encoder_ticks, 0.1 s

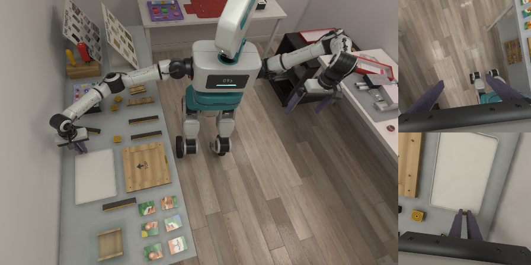R joints 34 79 -20 51 -106 94 -48, 340 -729 66, 0 0 -100, 24 -97 0, 13. L joints -18 140 49 88 139 -106 35, 379 276 425, 0 0 -100, 0 -100 0, 128. Torso joints 308. Base. Camera 881 -296 1121, -50 14 -85, 10 99 10
2430,2944,1815,2629,844,3122,1500,13,1845,3645,2600,3045,3627,837,2445,128,308,0,0,2048

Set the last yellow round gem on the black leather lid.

2272,3088,1779,2696,1061,3041,1487,10,1844,3645,2600,3045,3627,838,2445,128,308,0,0,2048
